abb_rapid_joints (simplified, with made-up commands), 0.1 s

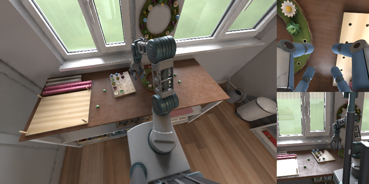R joints 15 -26 22 102 0 56 -44, 601 30 880, 0 0 -100, 57 82 0, 62, tips 0 -40 157, 40 0 157, 0 40 157, -40 0 157. Torso joints 529. Base. Camera 10 148 1489, 56 -12 -82, -21 -98 0
MoveAbsJ [15.4,-26.3,21.6,102.3,-0.2,56.2,-44.1], v10, fine, tool0;
g_MoveTo 61.6;
Set_thumb [0.0,-40.3,157.3];
Set_index [40.0,0.0,157.1];
Set_middle [0.0,40.4,157.2];
Set_ring [-40.2,0.0,157.2];
Set_torso [528.6];
Set_base [0.0,0.0,0.0];

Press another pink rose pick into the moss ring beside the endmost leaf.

MoveAbsJ [10.0,-24.8,27.3,93.5,-0.2,59.1,-39.4], v400, fine, tool0;
g_MoveTo 61.5;
Set_thumb [0.0,-40.2,157.7];
Set_index [40.2,0.0,157.1];
Set_middle [0.0,40.6,157.2];
Set_ring [-41.2,0.0,157.3];
